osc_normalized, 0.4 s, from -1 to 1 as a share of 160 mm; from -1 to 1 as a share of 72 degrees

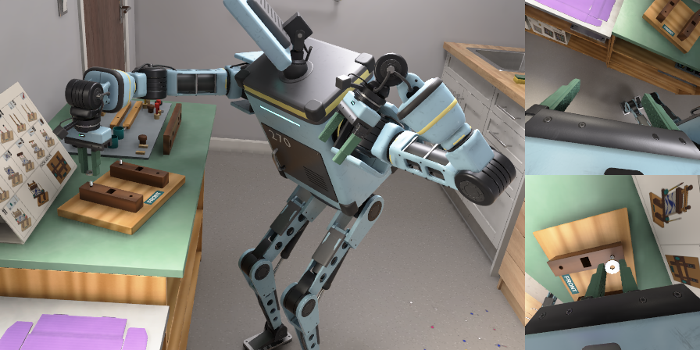R 660 -191 113, 0 0 -100, 55 -84 0, 24. L 309 322 305, 44 -25 -86, -51 -86 0, 110. Base. Camera 1147 1027 765, -60 -66 -45, -77 64 8

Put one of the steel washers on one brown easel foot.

[0.007, 0.007, -0.042, 0.000, 0.000, 0.000, 1.00, 0.000, 0.000, 0.000, 0.000, 0.000, 0.000, -1.00, 0.000, 0.000, 0.000]
